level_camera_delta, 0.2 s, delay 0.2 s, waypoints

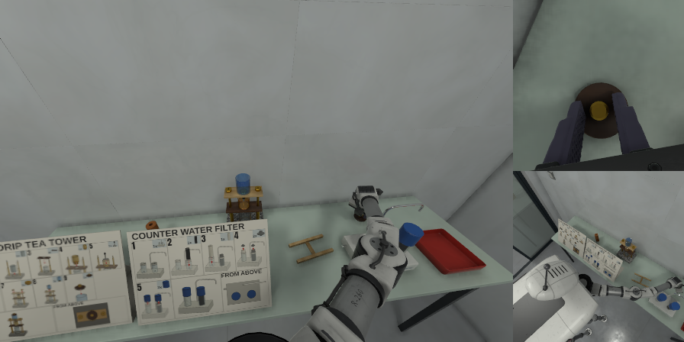R 528 667 585, 38 88 30, 63 -1 -77, 29. Base. Camera 700, 0 57 82, 100 0 0

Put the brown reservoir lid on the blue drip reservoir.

R500500500500500500471 B500499500
